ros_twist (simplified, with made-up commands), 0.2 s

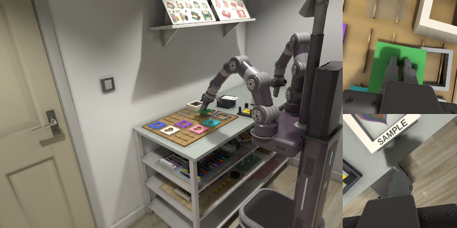R 270 -373 914, 9 -5 -99, -48 -88 0, 0. L 580 73 873, 50 2 -87, 3 -100 0, 13. Base. Camera -432 1190 1445, 72 -58 -37, -65 -75 -8

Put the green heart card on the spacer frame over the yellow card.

right_twist: {linear: {x: 0.000, y: 0.000, z: 0.000}, angular: {x: 0.00, y: 0.00, z: 0.00}}
right_gripper: {position: 0.000}
left_twist: {linear: {x: -0.156, y: -0.178, z: 0.018}, angular: {x: -0.01, y: 0.01, z: 0.02}}
left_gripper: {position: 0.014}
cmd_vel: {linear: {x: 0.000, y: 0.000}, angular: {z: 0.00}}
